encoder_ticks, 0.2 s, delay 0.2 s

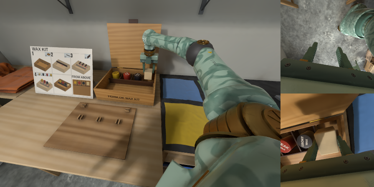R joints 119 58 -106 55 127 -106 84, 592 -562 111, 5 -8 -100, -82 -57 1, 53. L joints 156 58 -111 128 162 -114 34, 378 240 238, -1 0 -100, -94 -34 0, 54. Torso joints 198. Base. Head -46 40. Camera 190 -61 440, 53 -55 -64, -72 -70 0
3402,2713,837,2673,3497,844,3009,53,3820,2706,787,3504,3894,748,2435,54,198,0,0,2048,1525,2504

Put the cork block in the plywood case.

3366,2715,842,2673,3474,891,2988,49,3820,2706,787,3504,3895,748,2435,54,198,0,0,2048,1525,2505
